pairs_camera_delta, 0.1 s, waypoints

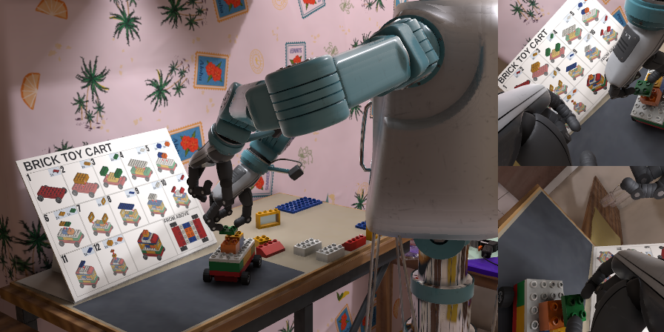R -44 131 1492, -8 90 43, -87 15 -48, 15, tips 17 25 107, 17 67 108, 6 45 63. L -70 74 1336, 2 97 23, 73 14 -67, 17, tips 17 -24 107, 17 -69 108, 6 -44 74. Base. Camera 585, -2 -97 -23

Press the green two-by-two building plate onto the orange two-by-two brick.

R: position x=+0 y=+1 z=+0 rotation rx=-0.2 ry=+0.4 rz=+0.3 grip=-15 thumb thumb_x=+2 thumb_y=+19 thumb_z=-9 index index_x=+3 index_y=-17 index_z=-8 middle middle_x=+0 middle_y=+0 middle_z=+0 | L: position x=+0 y=-1 z=+0 rotation rx=+0.2 ry=+0.1 rz=-0.5 grip=+1 thumb thumb_x=+0 thumb_y=+0 thumb_z=+0 index index_x=+0 index_y=+0 index_z=+0 middle middle_x=+0 middle_y=+0 middle_z=-1 | base forward=+0 left=+0 turn_left=+0.0
